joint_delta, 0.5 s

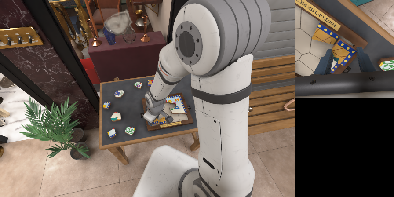R joints -53 28 136 0 16 156, 277 290 58, 1 1 -100, -98 22 0, 46. Torso joints 501. Base. Head 26 57. Camera -13 181 739, 49 24 -84, 44 -90 0

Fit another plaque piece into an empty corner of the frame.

R501512496500492499495 B500500500 E499500
